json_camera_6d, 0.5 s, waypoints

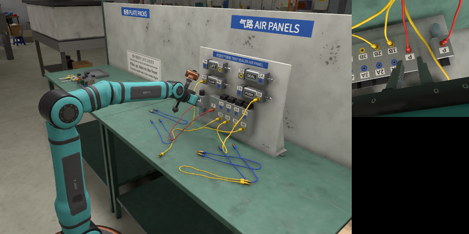R 125 -70 1490, 62 28 74, -67 -31 68, 28. Base. Camera 1597, 0 -91 -41
{"arm": {"position": [0.125, -0.070, 1.490], "rotation": [-0.415, 0.910, 0.001, -0.670, -0.306, 0.676], "gripper": 0.028}, "base": [0.000, 0.000, 0.000]}

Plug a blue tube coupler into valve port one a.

{"arm": {"position": [0.015, -0.060, 1.497], "rotation": [-0.242, 0.961, -0.136, -0.908, -0.175, 0.381], "gripper": 0.028}, "base": [0.000, 0.000, 0.000]}
